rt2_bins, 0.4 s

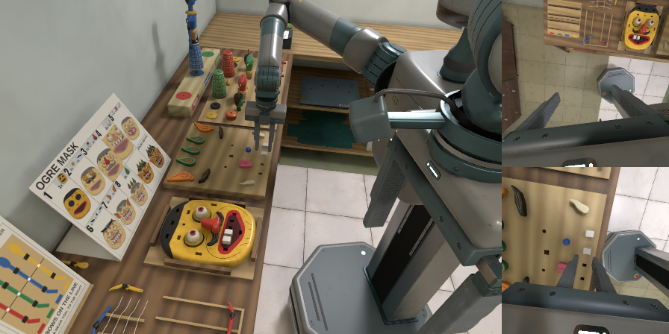R 409 -285 53, 1 1 -100, -97 26 0, 34. L 376 434 469, 0 0 -100, 0 -100 0, 128. Base. Camera 564 604 795, -9 -73 -68, -99 11 2

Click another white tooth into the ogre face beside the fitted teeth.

0 126 122 117 128 128 128 188 128 128 128 128 128 128 0 128 128 128
